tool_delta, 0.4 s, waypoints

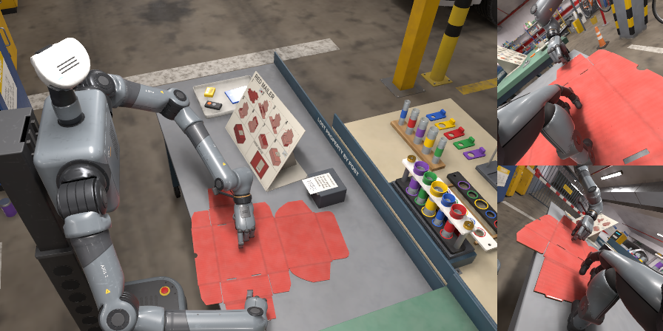R 10 1341 671, 5 95 32, 12 -32 94, 31, tips 16 13 108, 27 78 109, 6 44 75, -13 41 66. L -32 1342 962, -6 100 -1, -25 -1 97, 39, tips 17 -8 115, 27 -84 117, 6 -44 75, -13 -40 67. Base. Camera 1353, 0 71 70, 100 0 0

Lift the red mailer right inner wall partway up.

R504523485499501500488t502502500i499499500m500500500r500500500 L500501512500501500499t499498501i500498501m500500500r500499499 B500500499
